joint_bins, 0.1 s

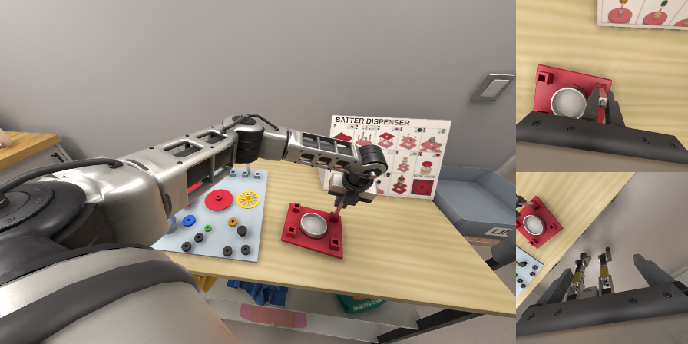R joints 117 48 -93 115 -67 97 -112, 365 -172 330, 0 0 -100, 0 -100 0, 110. L joints 82 16 -96 72 -110 77 80, 560 76 102, 24 9 -97, 34 -94 0, 12. Torso joints 466. Base. Head 39 39. Camera 107 54 530, 60 49 -63, 63 -78 0

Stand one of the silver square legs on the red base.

128 128 128 128 128 128 128 255 126 127 127 126 126 126 128 0 128 128 128 128 128 128
